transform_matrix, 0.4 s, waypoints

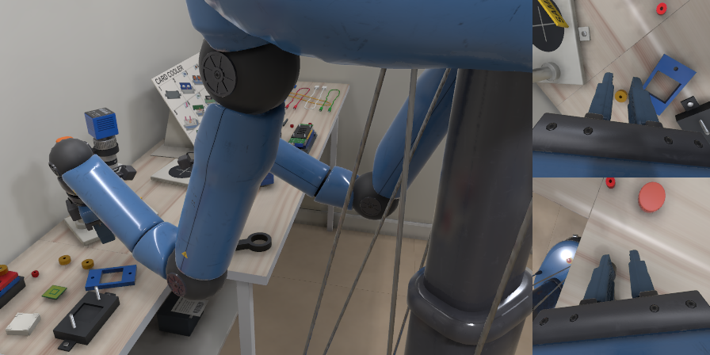R 468 95 70, 13 30 -95, 96 -26 5, 24. L 537 309 87, 28 -20 -94, -94 14 -31, 24. Base. Camera -370 503 646, 74 -50 -45, -57 -82 -2
right matrix: 0.235 0.964 0.126 0.468 0.918 -0.263 0.298 0.095 0.320 0.045 -0.946 0.070; gripper: 0.024
left matrix: -0.198 -0.938 0.283 0.537 -0.969 0.144 -0.203 0.309 0.150 -0.314 -0.937 0.087; gripper: 0.024
base: 0.000 0.000 0.000

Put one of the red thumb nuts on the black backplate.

right matrix: 0.164 0.986 -0.005 0.502 0.986 -0.164 0.001 0.208 0.001 -0.006 -1.000 0.052
left matrix: -0.163 -0.987 -0.001 0.593 -0.987 0.163 0.000 0.461 0.000 0.001 -1.000 0.053
